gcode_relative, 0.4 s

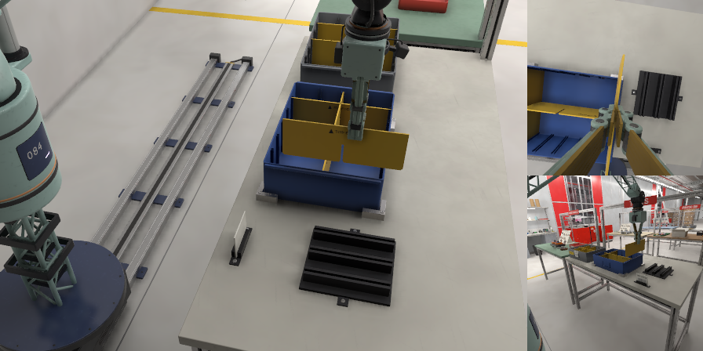R 989 46 248, 0 -1 -100, 0 -100 1, 3. Camera 1047 -994 985, -20 73 -65, 97 25 -1

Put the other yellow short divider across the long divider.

G91 G1 X-20.9 Y89.9 Z-0.7 A-0.6 B0.2 C0.0 S0.0
